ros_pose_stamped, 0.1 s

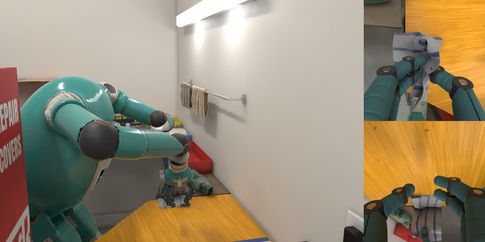R 419 -190 799, 1 39 -92, -98 -16 -8, 28, tips 0 -23 145, 12 22 146, -12 22 147. L 390 37 808, 27 -20 -94, 21 -94 26, 0, tips 0 6 146, 12 -4 146, -12 -5 148. Base. Camera 450 -1302 1276, -2 98 -18, 100 2 0
right_pose: {position: {x: 0.4195, y: -0.1901, z: 0.7994}, orientation: {x: -0.750, y: 0.631, z: 0.124, w: 0.154}}
right_gripper: {position: 0.0284}
right_thumb: {thumb_x: 0.0000, thumb_y: -0.0233, thumb_z: 0.1455}
right_index: {index_x: 0.0115, index_y: 0.0224, index_z: 0.1461}
right_middle: {middle_x: -0.0115, middle_y: 0.0220, middle_z: 0.1466}
left_pose: {position: {x: 0.3899, y: 0.0370, z: 0.8080}, orientation: {x: 0.978, y: 0.121, z: 0.122, w: 0.119}}
left_gripper: {position: 0.0000}
left_thumb: {thumb_x: 0.0000, thumb_y: 0.0061, thumb_z: 0.1461}
left_index: {index_x: 0.0115, index_y: -0.0043, index_z: 0.1464}
left_middle: {middle_x: -0.0115, middle_y: -0.0051, middle_z: 0.1480}
base: {forward: 0.0000, left: 0.0000, turn_left: 0.000}

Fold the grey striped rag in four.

right_pose: {position: {x: 0.4194, y: -0.1901, z: 0.7994}, orientation: {x: -0.750, y: 0.631, z: 0.124, w: 0.155}}
right_gripper: {position: 0.0283}
right_thumb: {thumb_x: 0.0000, thumb_y: -0.0232, thumb_z: 0.1454}
right_index: {index_x: 0.0115, index_y: 0.0226, index_z: 0.1462}
right_middle: {middle_x: -0.0115, middle_y: 0.0220, middle_z: 0.1465}
left_pose: {position: {x: 0.3909, y: 0.0318, z: 0.8028}, orientation: {x: 0.982, y: 0.118, z: 0.121, w: 0.085}}
left_gripper: {position: 0.0006}
left_thumb: {thumb_x: 0.0000, thumb_y: -0.0159, thumb_z: 0.1338}
left_index: {index_x: 0.0115, index_y: 0.0103, index_z: 0.1388}
left_middle: {middle_x: -0.0115, middle_y: 0.0140, middle_z: 0.1380}
base: {forward: -0.0001, left: 0.0001, turn_left: 0.000}
